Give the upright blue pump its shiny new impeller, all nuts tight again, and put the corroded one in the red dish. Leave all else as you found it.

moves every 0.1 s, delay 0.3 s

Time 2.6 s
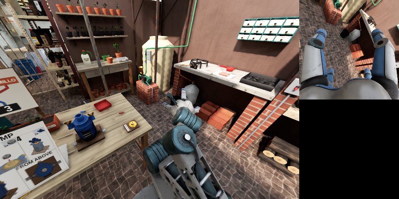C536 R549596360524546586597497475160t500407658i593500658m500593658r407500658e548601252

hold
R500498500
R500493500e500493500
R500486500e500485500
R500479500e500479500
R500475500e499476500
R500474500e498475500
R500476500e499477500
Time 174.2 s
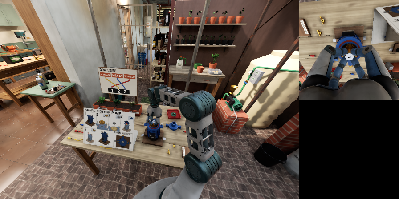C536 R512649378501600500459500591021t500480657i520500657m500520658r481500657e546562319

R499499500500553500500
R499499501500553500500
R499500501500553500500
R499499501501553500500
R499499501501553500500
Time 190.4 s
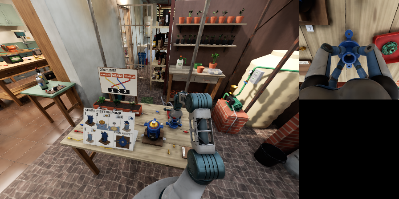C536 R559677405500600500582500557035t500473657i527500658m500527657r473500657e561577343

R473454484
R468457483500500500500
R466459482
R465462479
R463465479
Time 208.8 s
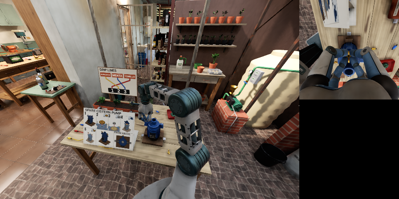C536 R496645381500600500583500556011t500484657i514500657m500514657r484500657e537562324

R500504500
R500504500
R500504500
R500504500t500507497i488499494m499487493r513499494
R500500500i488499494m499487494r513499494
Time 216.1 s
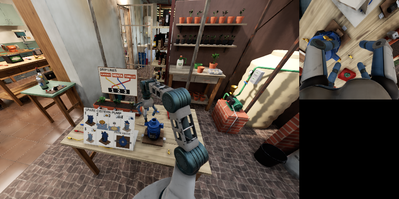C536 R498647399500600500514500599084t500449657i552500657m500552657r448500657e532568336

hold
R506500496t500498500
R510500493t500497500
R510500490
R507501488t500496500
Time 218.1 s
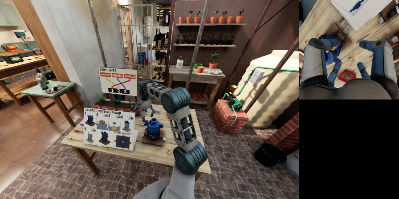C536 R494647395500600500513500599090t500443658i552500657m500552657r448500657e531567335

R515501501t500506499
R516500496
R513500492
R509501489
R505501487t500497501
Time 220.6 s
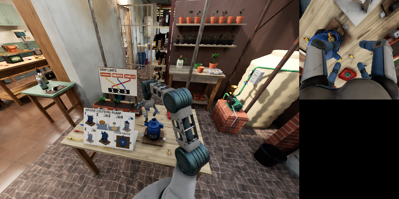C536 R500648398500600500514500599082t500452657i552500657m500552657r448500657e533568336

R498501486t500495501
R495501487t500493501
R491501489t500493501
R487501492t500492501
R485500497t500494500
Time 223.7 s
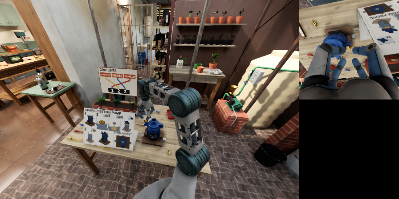C536 R496639383500600500454500589031t500474656i525500655m500524655r476500655e537562325

R500518499t500499501i501500501m500500501r500500501
R500515500t500503498i495500498m500495498r506500498
R500508500t500499501i503500502m500504502r496500502
Rm500504501r496500501
R500500500i504500502
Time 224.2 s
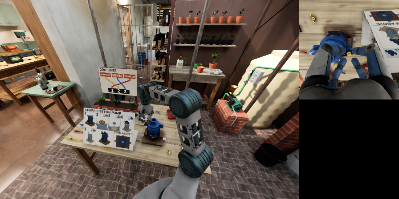C536 R496647381500600500444500583032t500473657i525500656m500524656r476500656e537563324

hold
Rt500505500i495500500m500496500r504500500
hold
Rt500505500
Rt500505500i495500500m500496500r504500500
Rt500505500i495500500m500496500r504500500
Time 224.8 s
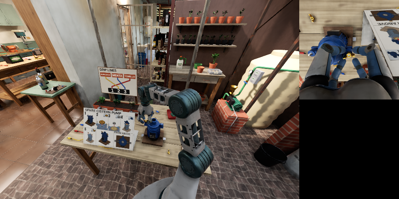C536 R496648381500600500444500583035t500473658i526500658m500527657r473500657e537563325

Rt500505500i499500500m500496501r504500501
Rt500506500i500500499m500496500r499500500
Rt500505500m500495500r499500500
Rt500506500m500495500
Rt500500499m500495500
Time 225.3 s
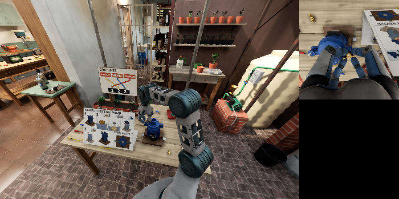C536 R496648381500600500444500583020t500482658i521500658m500520657r479500658e537563325

Rm500495500
Rt500505498i496500499m500496498r505500498
Rt500511496i489500495m500490494r512500495
Rt500515493i482500491m500484490r518500491
R500500500500502500500t500515492m500483489r517500491
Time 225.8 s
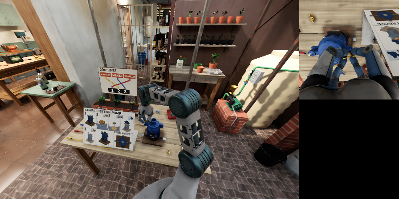C536 R496648381500600500444500583012t500484658i522500657m500515658r478500658e537563325

R500500501500511500500i489500494r513500493
R500500501500522500500t500513493i492500496m500482490r512500494
R500500501500532500500
R500500501500538500500
R500500501500539500500
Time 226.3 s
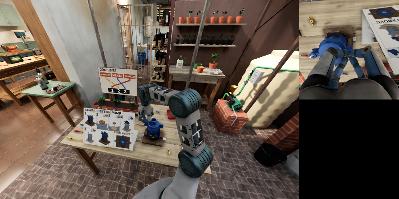C536 R496648381500600500453500588008t500487657i515500655m500514656r483500655e537563325

R500500501500537500500
R500501500500531500500
R500500500500497500500i491499495m499487492
Rt500508496i487500493r512500493
hold
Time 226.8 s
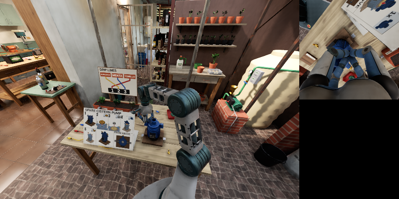C536 R496647381501600500517500599002t500490656i515500655m500510655r484500655e536562325

hold
hold
R500501500500507500500
R500501500500515500500
R500501500500518500500
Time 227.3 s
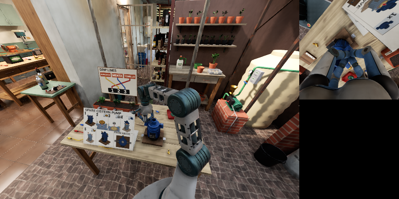C536 R496647381501600500509500600000t500492655i514500655m500508654r485500655e536562325

R500501500500518500500
R500501500500518500500
R500501500500518500500
R500501500500518500500
R500501500500518500500
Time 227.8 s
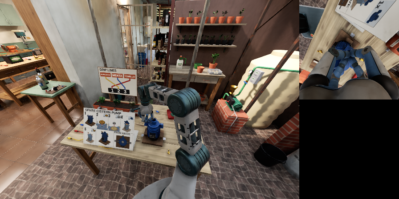C536 R496647381500600499536500593000t500492655i514500655m500508654r485500655e536562325

R500501500500518500500
R500501500500517499500
R500501500500511499500
hold
R500501500500501500500
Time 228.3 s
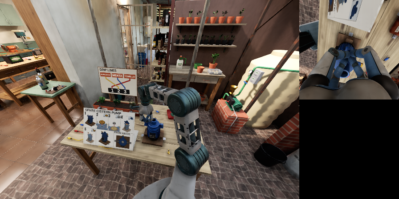C536 R496647381500600499564501577000t500492655i514500655m500508654r485500655e536562325

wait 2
Rt500506497i492500495m500492495r509500495
Rt500502499i497500498m500497498r503500498
Rt500499500i501500500m500501500r499500500
Rt500497500i503500500m500503500r497500500
Rr497500500
hold
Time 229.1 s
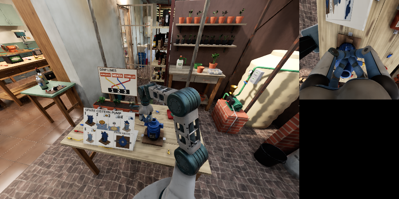C536 R496647381500600499569500572000t500492655i515500655m500509654r484500655e535562325

Rt500497501m500503501
hold
hold
Rt500485502i511500501m500515503r490500501
Rt500482502i514500502m500519504r486500501
Rt500483502i513500502m500521504r489500502
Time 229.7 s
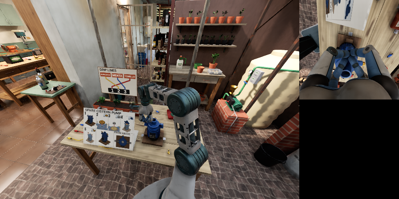C536 R496647381500600499569500572003t500489655i518500655m500510653r481500655e535561325

Rt500495501i503500501m500508502r498500501
Rt500501501i497500501m500500501r503500501
Rt500503500
Rm500497500
hold
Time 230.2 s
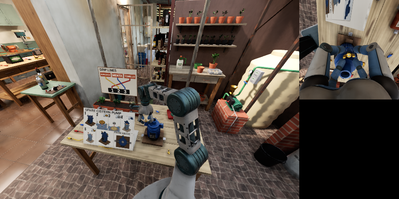C536 R496648381500600499569500572040t500471657i530500657m500530658r471500657e535562325

hold
R500491500
R501481499
R505478495
R512481489
R521484481500501500500
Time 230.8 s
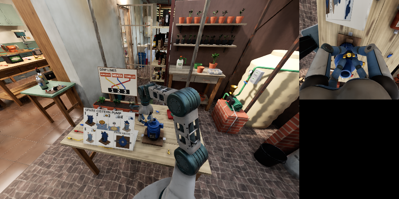C536 R496646381500600499569500572034t500473657i526500657m500527658r473500657e536561324

R529487474
R535492469
R538498466499501500500
R539504465
R538511465499501500500
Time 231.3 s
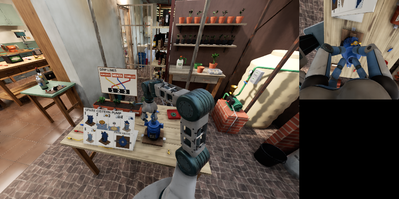C536 R505637374500600500570500572034t500473657i526500657m500526658r473500657e544558315

R536519468500501500500
R533527470
R529534474499501499500e517500483
R525539478499502500500
R520544482
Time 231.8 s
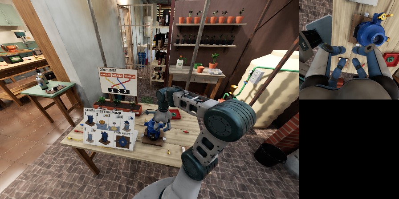C536 R525640356500600501571500570034t500473657i526500657m500526658r473500657e560556295

R515547486500501500500
R511549490e495502518
R508549493501501500500e492506524
R505544494e489509524
R502537498500501501500
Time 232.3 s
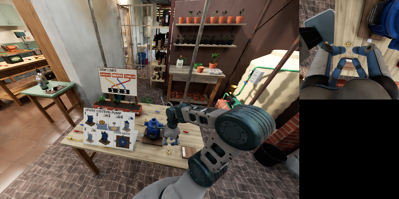C536 R537662344500600500572500569034t500473657i526500657m500526658r473500657e564556292

R501528500
R501520500
R500511500501500500500
hold
hold
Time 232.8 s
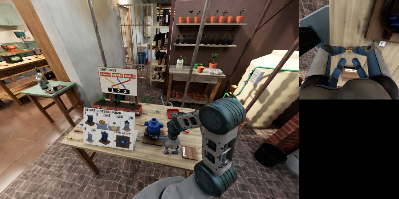C536 R540684342500600499574501568034t500473657i526500657m500526658r473500657e559560305

hold
R500505503
R500511505e497507510
R500513504e496509510
R500512502
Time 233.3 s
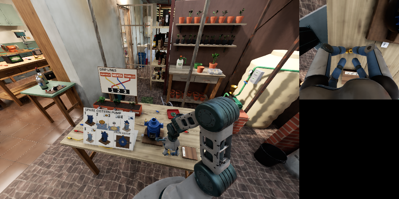C536 R540687342500600500573500568034t500473657i526500657m500526658r473500657e557561307

R500511501
R500511501
hold
R500503499
hold
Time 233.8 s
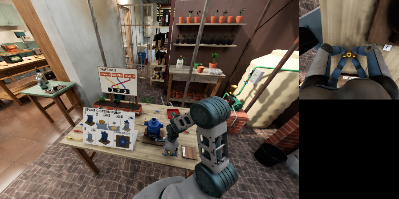C536 R540692344500600500573500568034t500473657i526500657m500526658r473500657e555564313

Ri501500500m500501500
Rt500504500i496500500m500496500r504500500
hold
Rt500504500r504500500
Rt500504500i495500500m500495500r504500500
Rt500504500r504500500
Rt500504500i495500500m500495500r504500500
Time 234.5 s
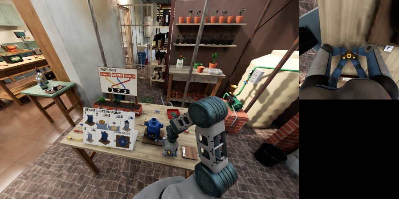C536 R540694344500600500573500568029t500476657i524500657m500524657r475500657e554564314

Rt500504500i495500500m500495500r504500500
Rt500504500r504500500
Rt500504500i495500500m500495500r504500500
Rt500504500i495500500m500495500r499500500
Rt500499500m500498500
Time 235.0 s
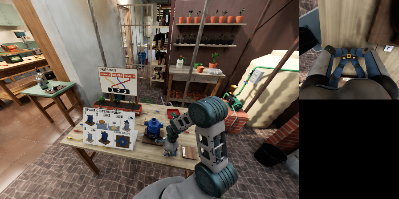C536 R540694344500600500573500568017t500482657i518500657m500518657r481500657e554564314

Rt500502499i497500498m500497498r504500498
Rt500505497i492500495m500492495r510500496
Rt500509495i488500493m500487493r515500493
Rr513500494
hold
Rt500507497
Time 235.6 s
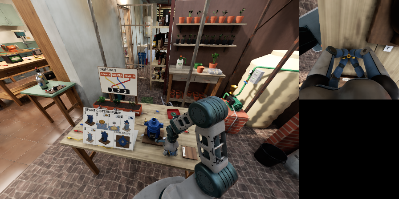C536 R539694344500600501573500568012t500484657i514500657m500515657r483500657e554564314

hold
hold
R501492500
R501481500500499500500
R500472500500493500500
